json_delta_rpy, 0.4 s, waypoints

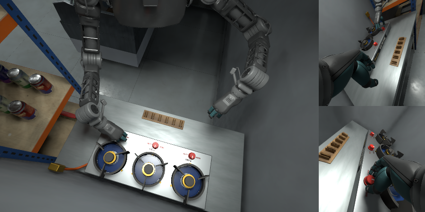R 529 -192 101, -1 1 -100, 61 80 0, 37, tips 15 21 124, 24 72 126, 6 73 125, -10 41 66. L 486 286 235, 3 7 -100, -52 85 5, 36, tips 15 -22 124, 24 -72 126, 7 -72 126, -10 -40 66. Base. Camera 744 -35 917, -41 7 -91, 8 100 4

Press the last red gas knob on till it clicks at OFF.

{"right": {"position": {"x": -0.4, "y": 0.4, "z": -2.3}, "grip": 0.33, "thumb": {"thumb_x": 0.0, "thumb_y": 4.0, "thumb_z": 0.0}, "index": {"index_x": 0.0, "index_y": -6.0, "index_z": 0.0}, "middle": {"middle_x": 0.0, "middle_y": -5.0, "middle_z": 0.0}, "ring": {"ring_x": 0.4, "ring_y": 0.4, "ring_z": -0.1}}, "left": {"position": {"x": 0.0, "y": 0.1, "z": 0.0}, "thumb": {"thumb_x": 0.0, "thumb_y": 0.7, "thumb_z": 0.0}, "index": {"index_x": 0.0, "index_y": -0.1, "index_z": 0.0}, "middle": {"middle_x": 0.0, "middle_y": -0.1, "middle_z": 0.0}, "ring": {"ring_x": 0.0, "ring_y": 0.0, "ring_z": 0.1}}}
